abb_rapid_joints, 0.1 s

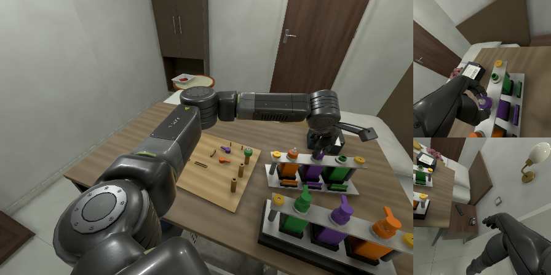R joints 15 119 15 121 108 -67 38, 365 -335 1190, 0 0 -100, 100 0 0, 96, tips 15 -12 123, 21 106 124, 4 106 125, -13 107 122, -28 104 102. L joints 92 41 -88 89 61 -69 54, 603 196 985, -1 1 -100, -100 -1 1, 25, tips 16 -27 124, 24 -67 126, 6 -66 126, -10 -40 63, -21 -39 56. Torso joints 293. Base. Head 54 37. Camera 62 70 1396, 44 65 -62, 81 -59 -3
T_ROB_R: MoveAbsJ [14.7,119.2,15.2,121.3,107.8,-66.7,37.8], vmax, fine, tool0;
T_ROB_R: g_MoveTo 96.0;
T_ROB_R: Set_thumb [15.0,-12.1,123.1];
T_ROB_R: Set_index [21.1,105.7,124.2];
T_ROB_R: Set_middle [4.0,106.3,125.3];
T_ROB_R: Set_ring [-12.5,106.7,121.6];
T_ROB_R: Set_little [-28.1,104.4,102.2];
T_ROB_L: MoveAbsJ [91.8,40.6,-87.7,88.8,60.7,-68.9,53.5], vmax, fine, tool0;
T_ROB_L: g_MoveTo 25.2;
T_ROB_L: Set_thumb [15.6,-26.7,124.4];
T_ROB_L: Set_index [24.4,-67.4,125.8];
T_ROB_L: Set_middle [5.7,-66.5,125.6];
T_ROB_L: Set_ring [-9.6,-40.5,63.1];
T_ROB_L: Set_little [-20.8,-39.1,56.4];
Set_torso [292.9];
Set_base [0.0,0.0,0.0];
Set_head [54.0,37.1];

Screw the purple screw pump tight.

T_ROB_R: MoveAbsJ [14.6,119.1,15.0,121.4,107.6,-66.6,37.9], vmax, fine, tool0;
T_ROB_R: Set_thumb [14.9,-12.0,123.1];
T_ROB_L: MoveAbsJ [90.8,43.7,-86.7,84.8,76.2,-57.5,21.5], vmax, fine, tool0;
T_ROB_L: g_MoveTo 10.1;
T_ROB_L: Set_thumb [14.3,-34.0,122.7];
T_ROB_L: Set_index [23.1,-61.2,123.9];
T_ROB_L: Set_middle [5.8,-62.7,123.6];
T_ROB_L: Set_ring [-9.6,-40.5,60.1];
T_ROB_L: Set_little [-20.8,-39.1,54.4];
Set_torso [294.4];
Set_base [0.0,-0.1,0.0];
